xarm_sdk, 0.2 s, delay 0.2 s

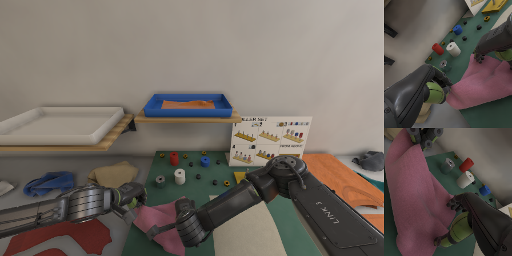R 376 43 14, 2 0 -100, 98 21 2, 81, tips 17 -6 124, 21 91 125, 4 90 125, -12 91 122, -28 92 108. L 383 198 103, 3 -1 -100, -94 33 -3, 0, tips 15 -53 119, 22 -58 126, 4 -56 125, -12 -50 122, -28 -52 109. Base. Head 0 32. Camera 111 1 612, 85 0 -52, 0 -100 0
right.set_servo_cartesian([376.4, 43.0, 14.3, 178.9, 0.2, 102.2])
right.set_gripper_position(715)
right.move_thumb(16.6, -5.5, 123.7)
right.move_index(20.9, 90.6, 125.4)
right.move_middle(3.7, 89.8, 125.0)
right.move_ring(-12.3, 91.2, 121.6)
right.move_little(-27.6, 92.3, 108.1)
left.set_servo_cartesian([383.3, 198.3, 103.1, -178.5, 0.2, -109.5])
left.set_gripper_position(0)
left.move_thumb(15.1, -53.0, 118.8)
left.move_index(22.1, -58.3, 126.0)
left.move_middle(4.3, -56.1, 125.4)
left.move_ring(-12.3, -49.8, 121.7)
left.move_little(-27.8, -51.8, 109.3)
base.move(0.0, 0.0, 0.0)
head.move(0.1, 31.5)

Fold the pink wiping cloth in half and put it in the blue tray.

right.set_servo_cartesian([372.9, 41.0, 12.5, 178.6, 0.4, 102.2])
right.set_gripper_position(846)
right.move_thumb(15.6, -15.5, 121.7)
right.move_index(20.9, 98.7, 125.5)
right.move_middle(3.7, 102.0, 124.8)
right.move_ring(-12.4, 99.7, 121.7)
right.move_little(-27.6, 99.1, 105.0)
left.set_servo_cartesian([383.2, 198.2, 103.2, -178.4, 0.1, -109.4])
left.move_thumb(21.0, -79.0, 100.7)
left.move_index(19.4, -33.1, 114.1)
left.move_middle(5.1, -42.7, 118.7)
left.move_ring(-12.3, -50.4, 121.7)
left.move_little(-27.7, -52.5, 109.3)
head.move(0.3, 31.6)
